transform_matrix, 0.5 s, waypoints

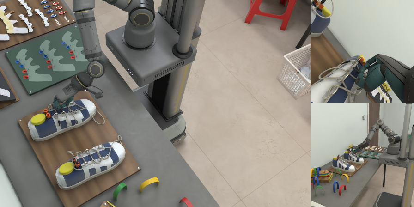R 511 133 914, 36 -10 -93, 93 2 36, 0, tips 15 32 90, 16 45 91, 6 38 52. Base. Camera 723 892 2103, -38 -41 -83, -82 57 9
matrix: 0.019 0.931 0.363 0.511 0.994 0.021 -0.104 0.133 -0.105 0.363 -0.926 0.914; gripper: 0.000; thumb: 0.015 0.032 0.090; index: 0.016 0.045 0.091; middle: 0.006 0.038 0.052
base: 0.000 0.000 0.000

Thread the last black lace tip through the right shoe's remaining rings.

matrix: -0.049 0.927 0.373 0.515 0.997 0.022 0.075 0.153 0.061 0.375 -0.925 0.902; thumb: 0.016 0.034 0.089; index: 0.017 0.041 0.089
base: 0.000 -0.001 0.000
